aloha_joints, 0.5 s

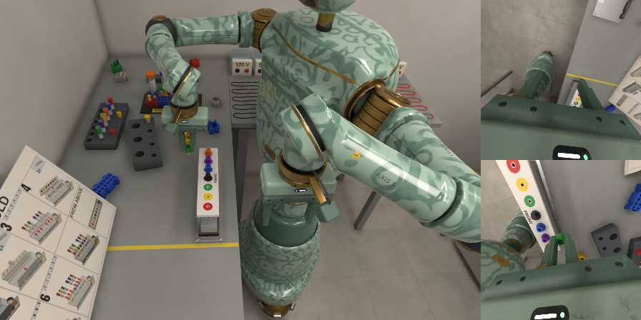R joints 95 22 -86 107 -126 115 -13, 400 -47 199, -1 -1 -100, 87 -49 0, 15. L joints 117 70 -86 117 163 -139 -11, 362 332 328, -1 0 -100, 90 -43 -1, 68. Torso joints 403. Base. Camera 619 559 805, -38 -59 -72, -87 50 5
[2.036, 1.215, -1.503, 2.047, 2.840, -2.432, -0.195, 0.62, 1.653, 0.378, -1.505, 1.862, -2.205, 2.011, -0.235, 0.13, 0.403, 0.000, 0.000, 0.000]

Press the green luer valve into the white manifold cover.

[2.036, 1.213, -1.503, 2.047, 2.840, -2.431, -0.195, 0.62, 1.601, 0.105, -1.547, 1.682, -2.241, 1.946, -0.163, 0.00, 0.403, 0.000, 0.000, 0.000]
